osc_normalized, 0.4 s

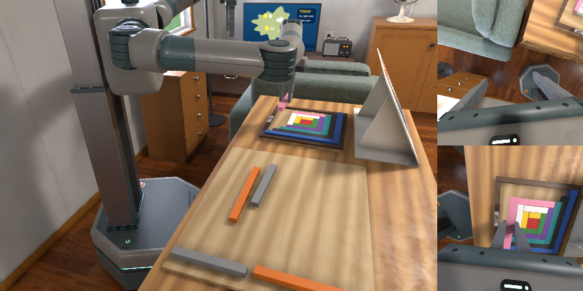R 605 -58 109, 0 0 -100, 88 -48 0, 21. L 433 361 293, 0 0 -100, 0 -100 0, 128. Base. Camera 276 -1203 595, 5 86 -51, 100 -7 -3

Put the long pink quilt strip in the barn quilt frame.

[-0.006, 0.018, -0.003, 0.001, 0.001, 0.037, 0.72, 0.000, 0.000, 0.000, 0.000, 0.000, 0.000, -1.00, 0.000, 0.000, 0.000]
